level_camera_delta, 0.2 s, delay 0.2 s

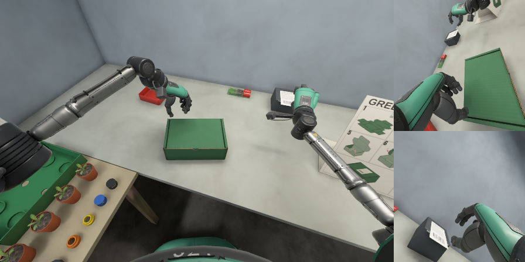R 421 427 540, 38 62 68, 18 -77 61, 31, tips 15 24 125, 23 70 125, 6 70 126, -10 40 66, -22 39 60. L -70 425 454, -7 100 -1, -87 -7 -48, 41, tips 15 -18 124, 21 -75 125, 4 -75 125, -13 -76 122, -27 -78 109. Base. Head -3 46. Camera 576, 0 76 64, 100 0 0

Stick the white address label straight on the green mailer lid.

R508549508514500497499t500500500i500500500m500500499r500500500l500500500 L500500500500500500501t500500500i500500500m500500500r500499500l500500500 B500500500
